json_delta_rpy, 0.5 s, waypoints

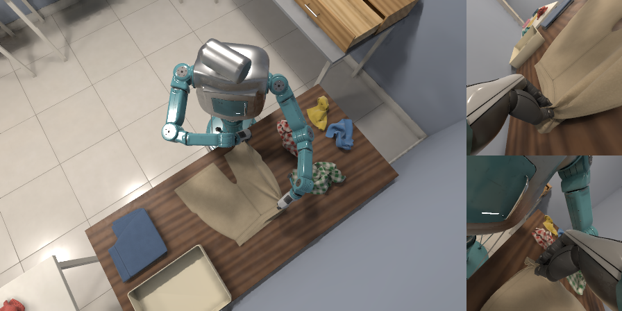R 324 103 170, -7 9 -99, -57 82 11, 0, tips 14 34 125, 21 48 125, 3 50 126. L 642 344 68, 4 4 -100, -77 63 -1, 0, tips 16 -37 125, 22 -50 125, 8 -51 124. Base. Camera 824 92 1487, -29 -3 -96, -11 99 0

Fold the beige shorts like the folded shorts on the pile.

{"right": {"position": {"x": 12.6, "y": -14.8, "z": 22.4}, "rotation": {"roll": 0.9, "pitch": 0.6, "yaw": 0.5}, "thumb": {"thumb_x": 6.8, "thumb_y": 40.9, "thumb_z": -21.0}, "index": {"index_x": -3.3, "index_y": -24.1, "index_z": -13.5}, "middle": {"middle_x": 2.6, "middle_y": -14.2, "middle_z": -8.1}}, "left": {"position": {"x": 0.7, "y": -1.4, "z": 12.5}, "rotation": {"roll": 0.4, "pitch": -0.3, "yaw": 0.0}, "thumb": {"thumb_x": 5.0, "thumb_y": -39.5, "thumb_z": -21.0}, "index": {"index_x": -4.8, "index_y": 26.9, "index_z": -14.7}, "middle": {"middle_x": -2.9, "middle_y": 11.1, "middle_z": -6.1}}, "base": {"forward": 0.1, "left": -0.2, "turn_left": 0.0}}
